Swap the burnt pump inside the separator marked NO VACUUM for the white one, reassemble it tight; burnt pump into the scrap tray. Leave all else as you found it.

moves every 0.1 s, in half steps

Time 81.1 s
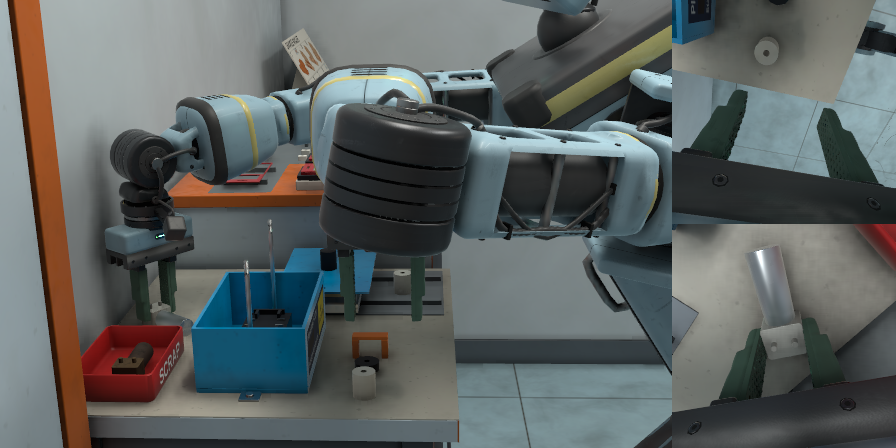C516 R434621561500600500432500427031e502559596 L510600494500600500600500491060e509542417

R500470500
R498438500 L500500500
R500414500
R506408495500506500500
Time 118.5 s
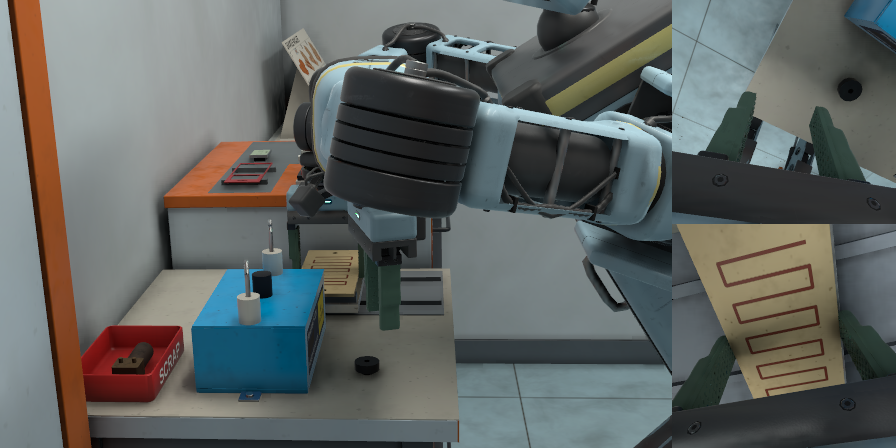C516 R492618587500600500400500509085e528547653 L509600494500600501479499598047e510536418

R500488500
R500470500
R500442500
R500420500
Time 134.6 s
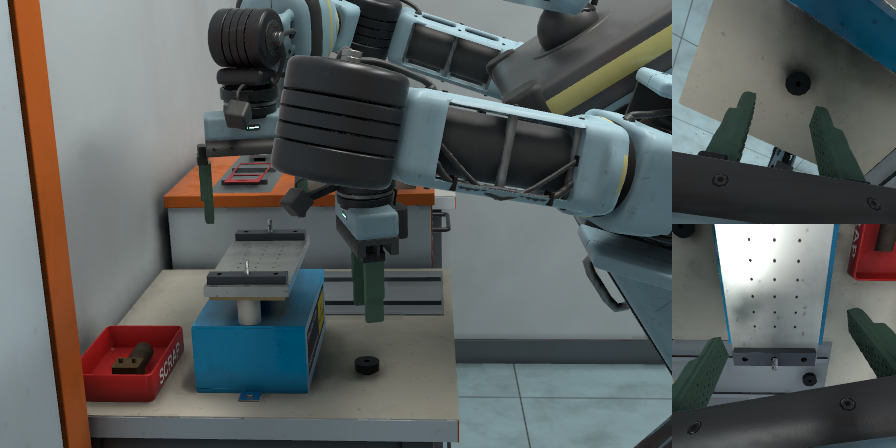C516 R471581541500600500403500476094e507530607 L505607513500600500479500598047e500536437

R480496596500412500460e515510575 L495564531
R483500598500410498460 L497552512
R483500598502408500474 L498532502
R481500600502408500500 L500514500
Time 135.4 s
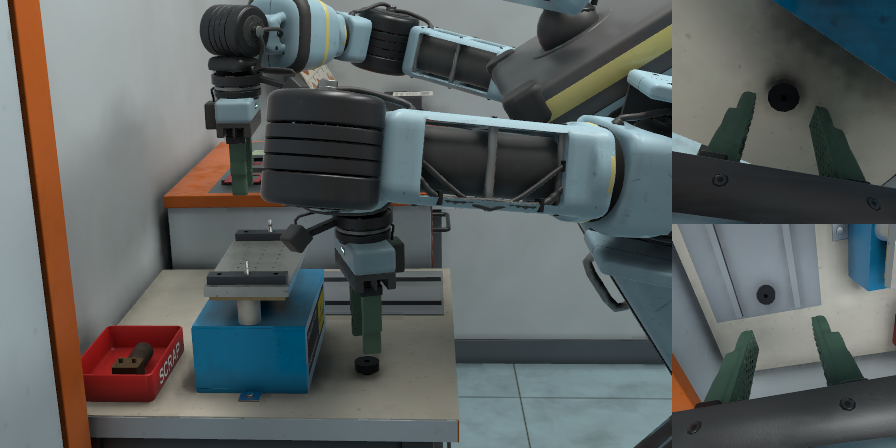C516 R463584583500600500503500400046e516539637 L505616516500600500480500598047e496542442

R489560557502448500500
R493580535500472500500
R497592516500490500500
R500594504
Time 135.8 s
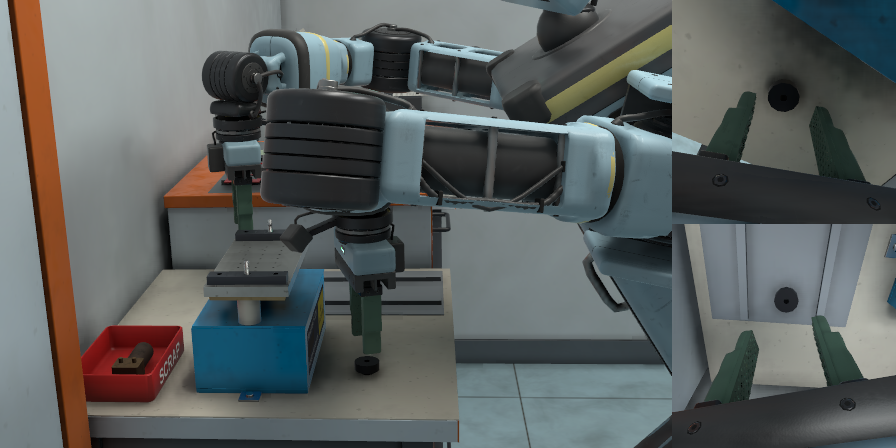C516 R462602590500600500521500402046e518547642 L505616516500600500480500598047e496542442

R500584500
R500560500
R500536500
R500516500
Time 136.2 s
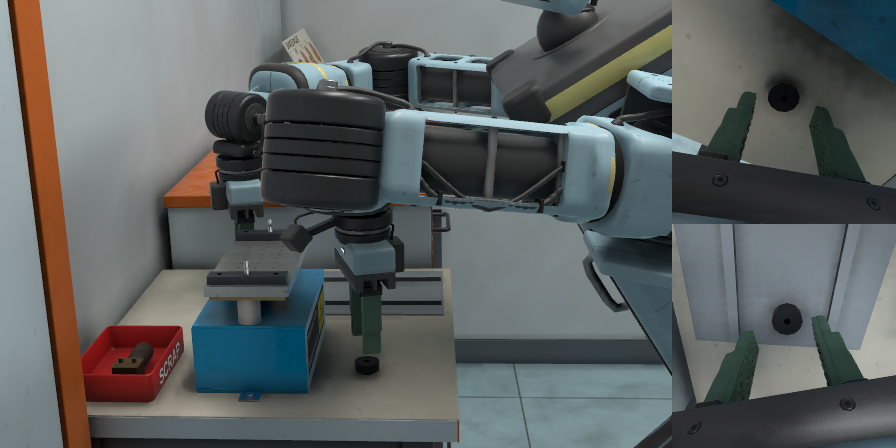C516 R462614590500600500521500402046e518554642 L505616516500600500480500598047e496542442

hold
hold
R500512498 L500512500
R498524496 L500524500
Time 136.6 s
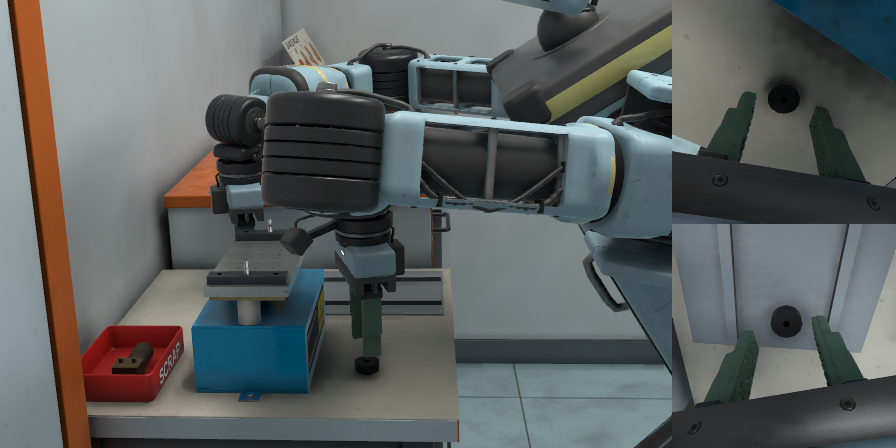C516 R462616589500600500521500402046e518554642 L505618516500600500480500598047e496543442

R498536496 L498536498e495516507
R496538496 L498540498e495514507
R498528498e498512496 L498530500e497514506
R500516498e498502496 L498516500
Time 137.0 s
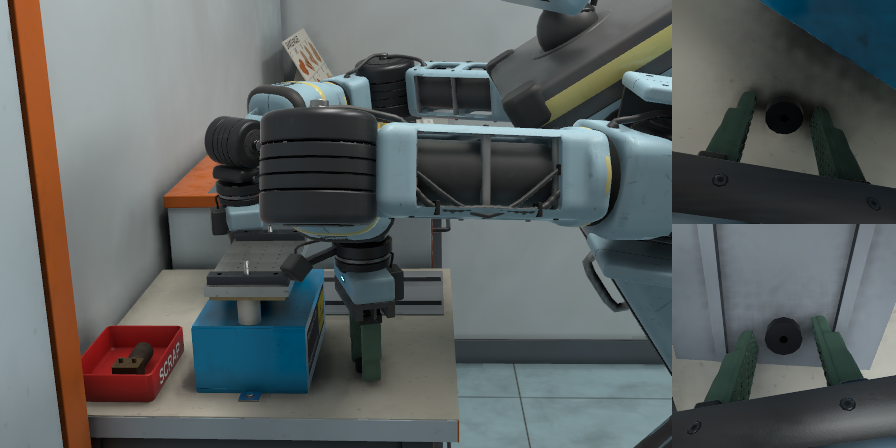C516 R461622589500600500521500402046e517558641 L505625516500600500480500598047e495546443

R500504500
R502504500
L500500500
R500498500500500500460 L500500500500500500460
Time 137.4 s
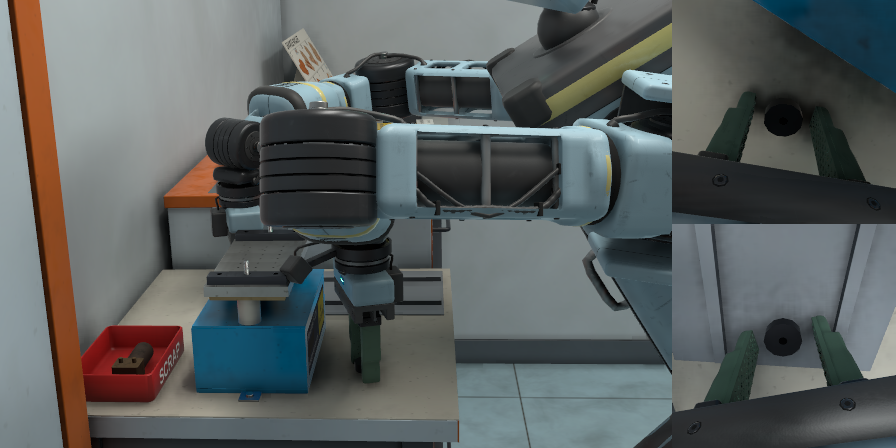C516 R461623589500600500521500402046e517558641 L505625516500600500480500598047e495547443

R500500500500500500460 L500500500500500500460
R500500500500500500461 L500500500500500500460
L500500500500500500472
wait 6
R498502500
hold
hold
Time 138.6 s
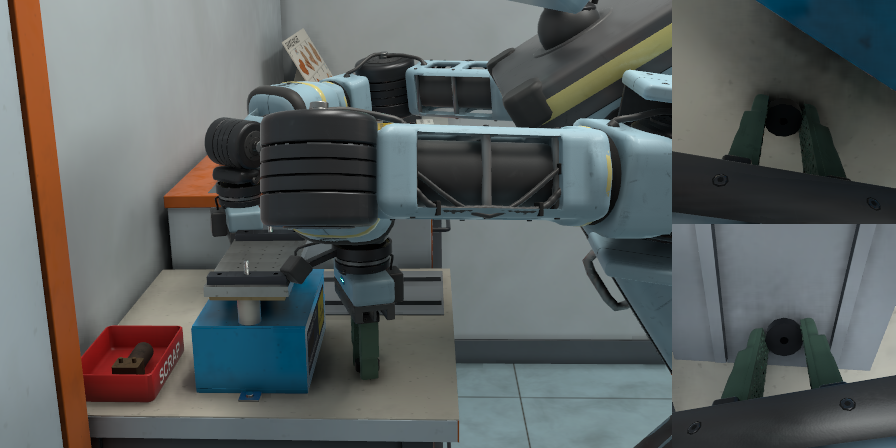C516 R461623589500600500521500402029e517558641 L505625516500600500480500598027e495547443

R498488500 L500488500
R498470500 L500472500
R500442500 L500446500
R502420500 L502424500
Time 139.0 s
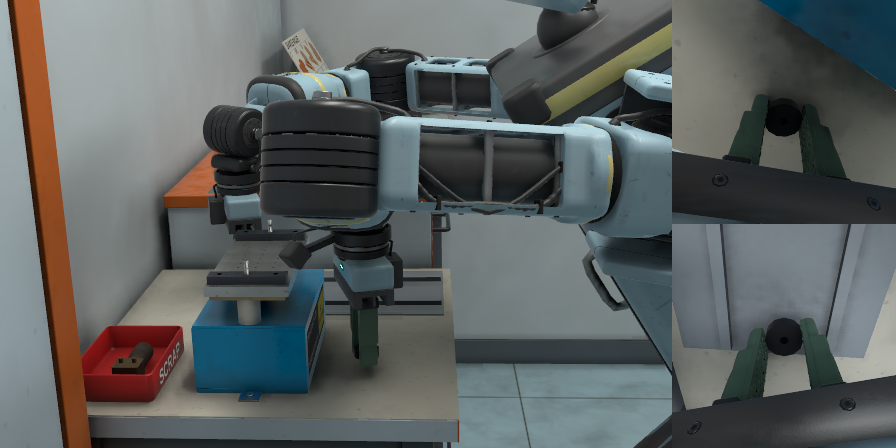C516 R461616589500600500521500402029e517555641 L504619516500600500479500598027e496543442

R500402500 L502408500
R500396500 L502402500e517444492
R500394496 L500398500e520444494
R503398490e501448486 L496400498e521448492
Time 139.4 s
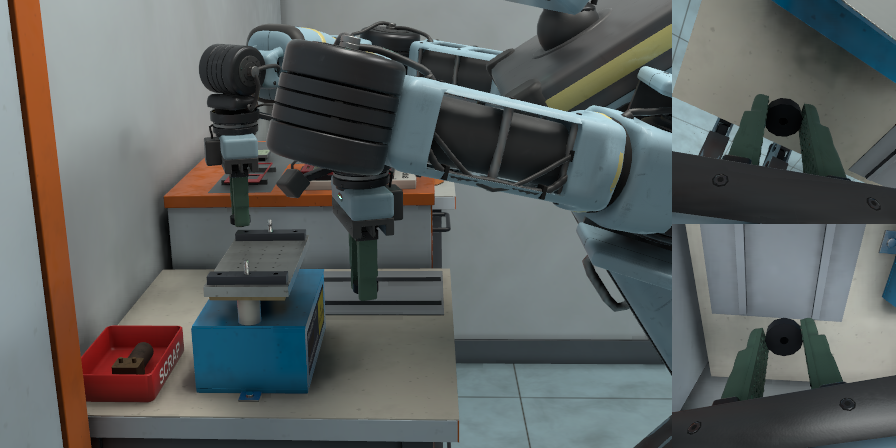C516 R461594588500600500521500402029e518545641 L505598516500600500480500598027e500532440

R511414469500494500500e496452478 L480408496e519458490
R521436444500488500500 L459422492e515474487
R529468419500484498500 L432454484e507494489
R534490405500482498500 L412484478e501510488
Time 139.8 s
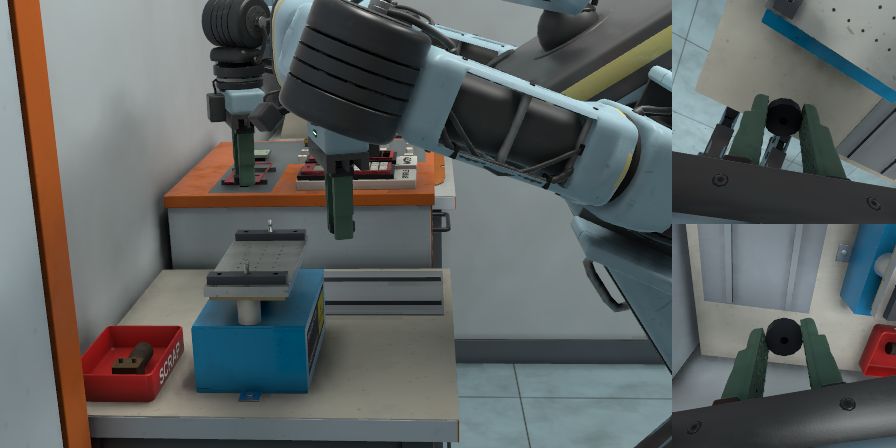C516 R466580577500600500528500404029e516537634 L496582514500600500479500598027e503526437

R535500401500480500500 L402498477500500500500e497514492
R536502403500480500500 L404502478
R532506413500482500500 L418508481
R526514429500486500500 L436518486
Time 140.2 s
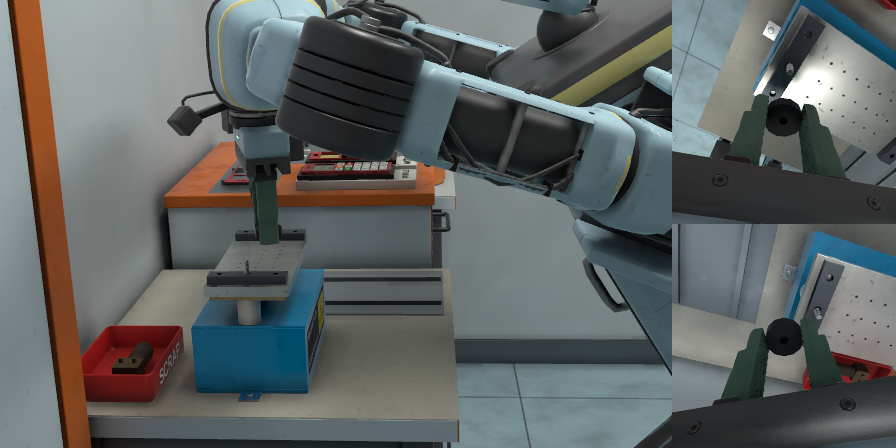C516 R473580556500600501542501409029e510536623 L476582509501600500479500598027e502530437

R515520461498492500500 L465522493
R505522486 L488520499
R502520500 L500516502
R502516500 L502514500
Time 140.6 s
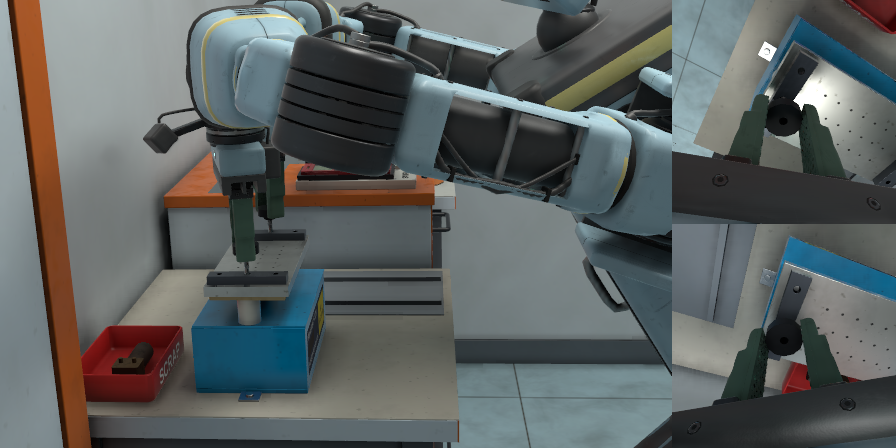C516 R475584551500600500545500411029e509538620 L471586508500600500479500598027e500533437

R500508500
L500504500
hold
hold
L498504500
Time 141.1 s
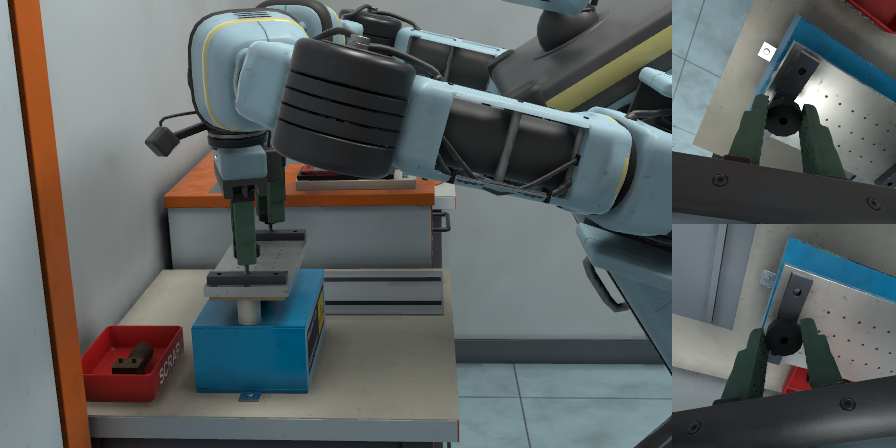C516 R475585551500600500545500411029e508539620 L471587508500600500479500598027e500533437

L496502498
hold
R500500500 L502500498
L504500498
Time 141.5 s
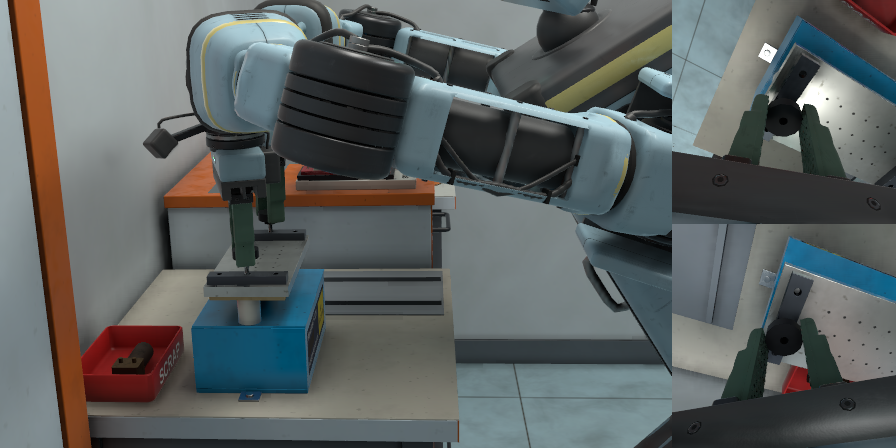C516 R475585551500600500545500411029e508539620 L471587508500600500479500598027e500533437

L504500502
L502498504
L500498504
L498500502
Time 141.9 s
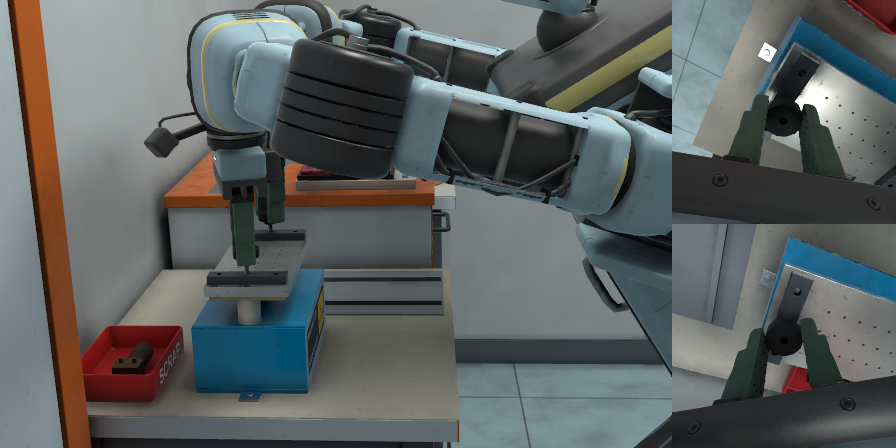C516 R475585551500600500545500411029e508539620 L471587508500600500479500598027e500533437

L498500500
hold
L502502498
hold
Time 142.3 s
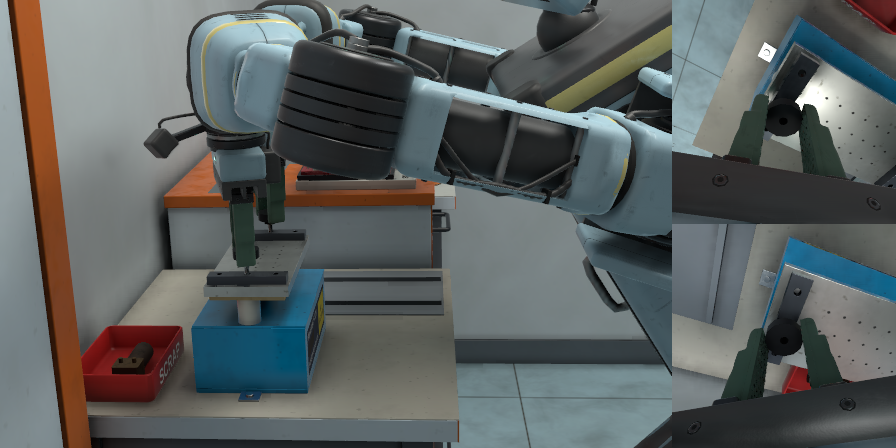C516 R475585551500600500545500411029e508539620 L471587508500600500479500598027e500533437

hold
L500500500
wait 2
R500504500 L500504500
R500510500 L500510500
R500512500 L500512500
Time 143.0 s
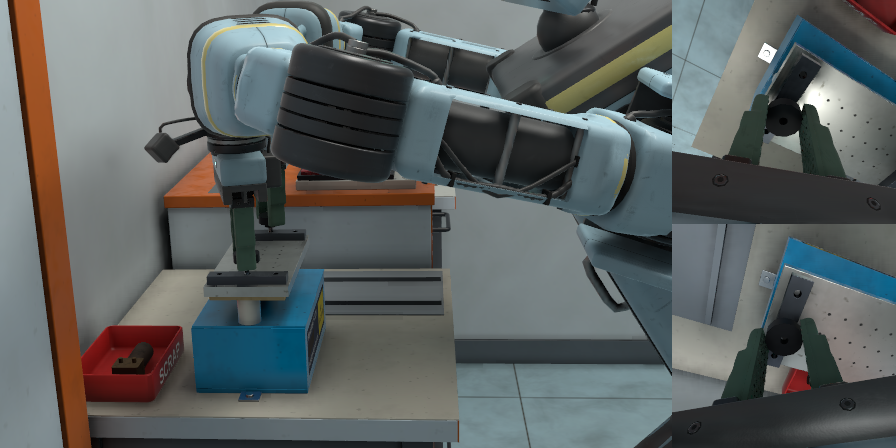C516 R475587551500600500545500411029e508539620 L471589508500600500479500598027e500534437

R500508500500504500500 L500508500500506500500
R500504500500530500500e502492500 L500504500500532500500e500500500
R500502500500562500500 L500500500500562500500
R500502500500592500500 L500500500500590500500
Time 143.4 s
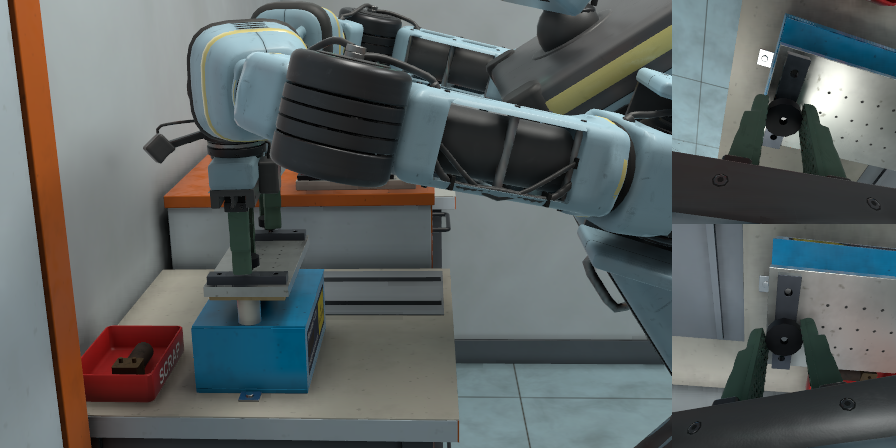C516 R475587551500600500515500401029e509538620 L471590508500600500512500599027e500535437

R500504502500610500500 L500500500500608500500e496516498
R500504502500616500500 L500502498500616500500
R502504502498618500500e506482501 L500500498500618502500e498510498
R502504502498620500500 L500502498500618502500
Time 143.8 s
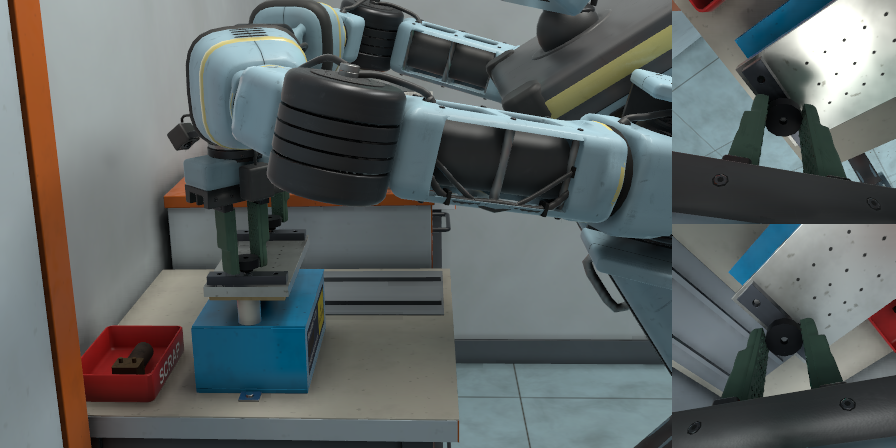C516 R475587550500600500433500426029e509535620 L471590508500600500584500554027e499538437

R502504502500620500500 L500498496498620502500e498512498
R502504502500620500500 L499498494500620502500
R502504502500618500500e506480499 L497498494500618502500e500508498
R502504502500618500500 L497498494500618502500
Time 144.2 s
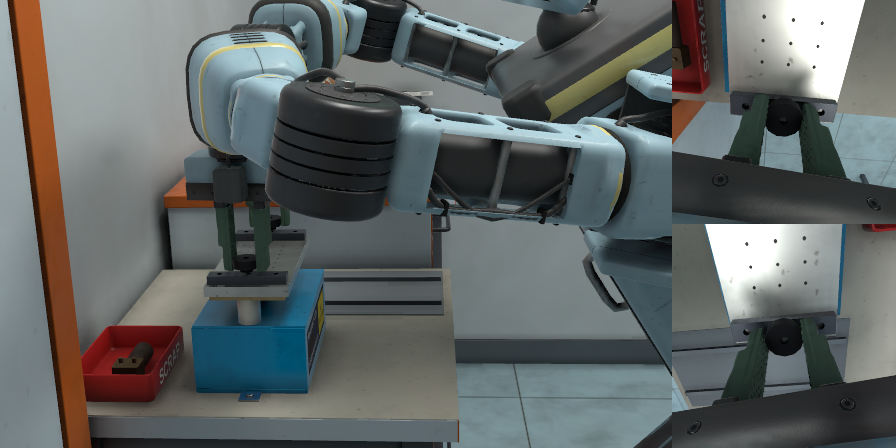C516 R475587550500600500400500506029e510531619 L472590509501600500595499468027e498541437

R504504504500620500500 L495500494500618502500e500510496
R504504502500620500500e510476499 L495500494500618504500
R504504502500618500500 L493500495500618504500
R504504502500618500500 L494500497500618504500e500510496
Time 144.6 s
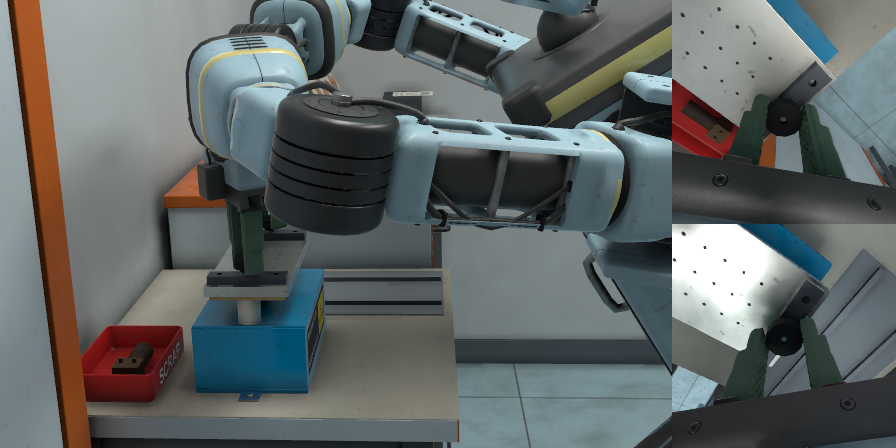C516 R475587550499600499442500582029e512526618 L472590508501600499534499406027e498544437

R504504502500616498500 L494500497502616504500
R506504501500602498500 L492500499502600504500e501506494
R506504501500574498510 L492500499502574504510e502500496
R506504501500514498508 L492500499502514504500
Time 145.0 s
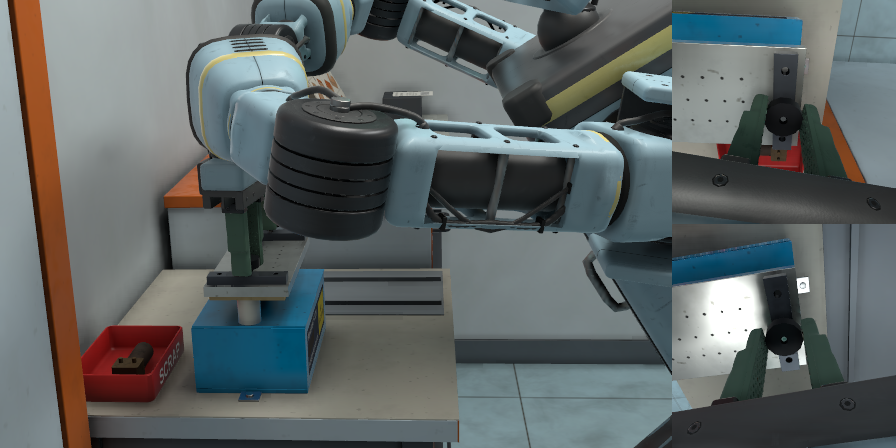C516 R475588550500600500502500600036e513522617 L472590508501600499472499404035e497545437

R504504500500452498500 L494500501502452502500
R500500500500412500500e494516505 L500500500502412500500
R500500500500390500500 L500498500500390500500
R500498500502382500500 L500498500500382500500e502484502
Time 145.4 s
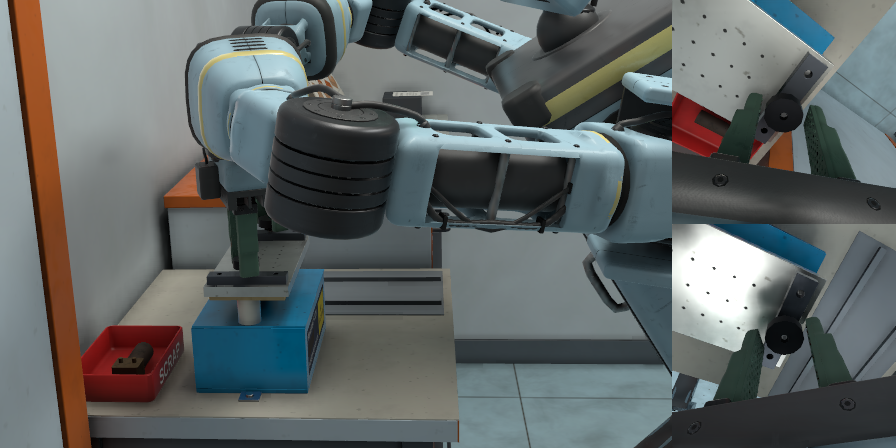C516 R475588551500600500438500578037e512525618 L471590508500600500539500408037e498544437

R498498500502382500500 L500500500500382500500
R500500500500382500500 L500500500500382500500
R500502500500380498500e494520505 L500500500500380498500e502488502
R500500500502380500500 L500500502500380498500
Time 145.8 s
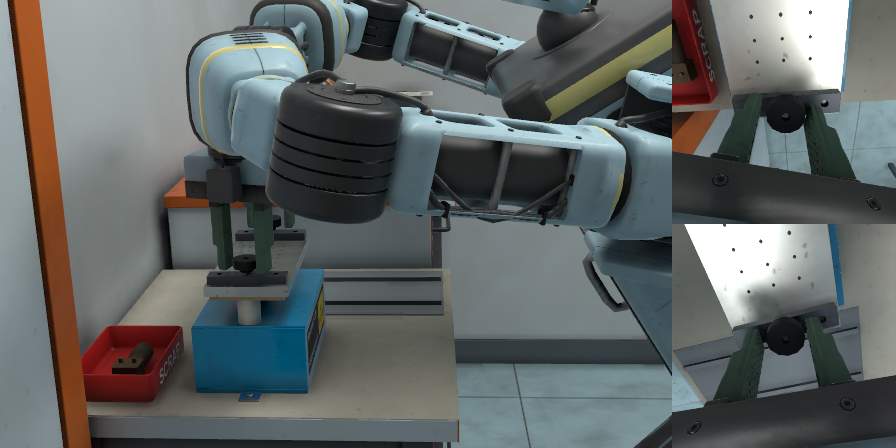C516 R475588551500600500400500500037e511530620 L471590508500600500596500473037e498541436

R500500500502382500500 L500500500500382498500
R500500500500382500500 L500500500500382498500e504484500
R498500500500382500500 L498500500500380498500
R500500500502380500500e496514500 L500500500500380500500
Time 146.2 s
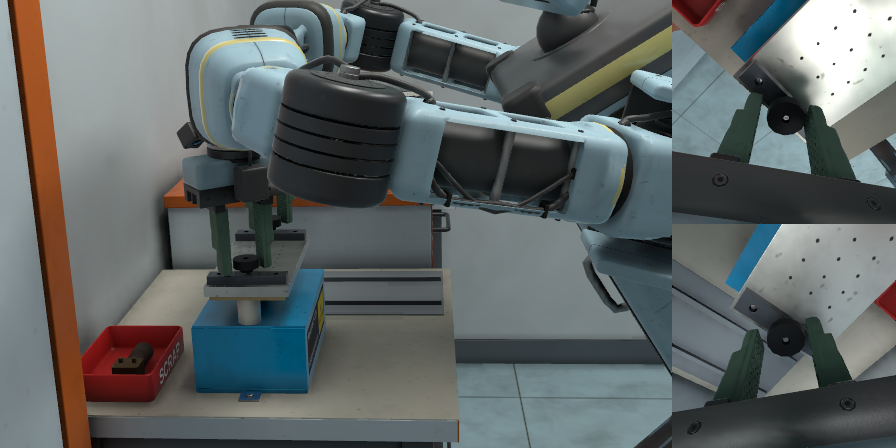C516 R475588551500600500437500422037e509535620 L471590508500600500581500559037e499539437

R500500500502380500500 L500500500500382500500
R500500500502382500500 L500500500500382498500e504482502
R500502500500384498500 L500500500500384498500
R500500500500400498500 L500498500500400498500
